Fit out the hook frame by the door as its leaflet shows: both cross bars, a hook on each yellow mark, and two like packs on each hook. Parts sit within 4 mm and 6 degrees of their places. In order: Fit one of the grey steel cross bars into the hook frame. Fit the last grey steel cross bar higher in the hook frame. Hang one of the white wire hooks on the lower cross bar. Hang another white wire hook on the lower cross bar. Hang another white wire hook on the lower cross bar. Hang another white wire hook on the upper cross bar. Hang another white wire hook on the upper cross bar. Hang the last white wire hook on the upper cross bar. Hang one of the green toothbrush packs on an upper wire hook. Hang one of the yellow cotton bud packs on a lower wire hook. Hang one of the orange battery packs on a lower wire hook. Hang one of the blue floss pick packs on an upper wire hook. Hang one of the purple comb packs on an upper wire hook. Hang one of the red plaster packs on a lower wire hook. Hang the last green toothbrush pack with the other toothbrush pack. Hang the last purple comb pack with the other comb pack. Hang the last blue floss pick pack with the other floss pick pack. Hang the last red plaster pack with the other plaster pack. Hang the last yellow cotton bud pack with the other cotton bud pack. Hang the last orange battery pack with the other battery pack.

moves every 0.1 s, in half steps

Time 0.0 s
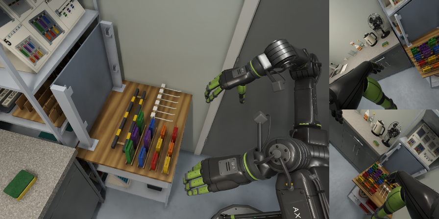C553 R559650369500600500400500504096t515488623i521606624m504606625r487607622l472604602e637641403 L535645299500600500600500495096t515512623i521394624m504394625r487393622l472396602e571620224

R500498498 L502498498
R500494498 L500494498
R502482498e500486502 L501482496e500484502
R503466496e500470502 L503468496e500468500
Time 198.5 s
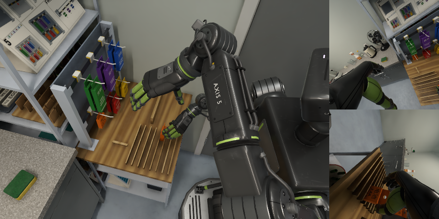C553 R515740394431570519473500404062t515508625i521585626m504585625r488586622l472587610e624720398 L501616342500600500600500497096t515512623i521394624m504394625r487393622l472396602e538591268

R481518505498498500500
R479522504
R481518505
R487512502500500498500t500505500i500495500m500495500r500495499l500495500
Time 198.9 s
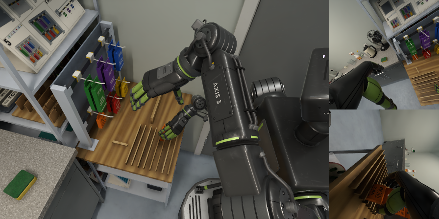C553 R511745396431571518474499403062t515508625i521585626m504585625r488586622l472587610e620721399 L501616342500600500600500497096t515512623i521394624m504394625r487393622l472396602e538591269

R494504499500500500500i500490500r500490499l500491500
R500500500502500502500i500495500m500495500r500495500l500497499
Rt500504500i500495500m500495500r500495500l500498499
Rt500504500i500499500m500495500l500498500
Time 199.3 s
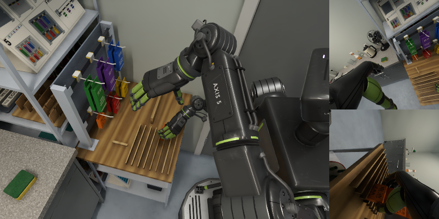C553 R510746396431570518474500403051t515513625i521578626m504579625r488578622l472581609e619721399 L501616342500600500600500497096t515512623i521394624m504394625r487393622l472396602e538591268

Rt500499500m500499500r500496500l500496500
Rt500506499i500496499r500496500l500495500
Rt500513498i500492498m500498499
R502496498t501518497i500491498m500496499
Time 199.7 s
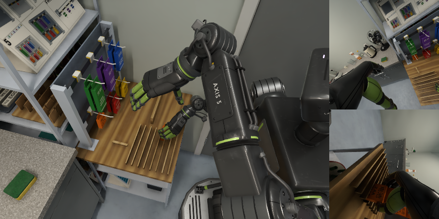C553 R510746396431570518474500403049t515513624i521577626m504578625r488574622l472576609e619721399 L501616342500600500600500497096t515512623i521394624m504394625r487393622l472396602e538591268

R503486496i500491499
R501474496t501517497i499488498m500494499r500498500l500498500
R496456497e487502504
R490442498t501516498e474504510
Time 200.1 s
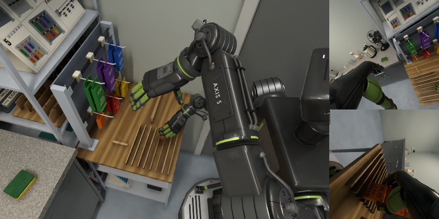C553 R510742396431570518474500403047t515516624i521578625m504578625r488572621l472574609e618721400 L501616342500600500600500497096t515512623i521394624m504394625r487393622l472396602e538591268

R466444498
R440454498
R414466495
R397476494498500502500e389504507
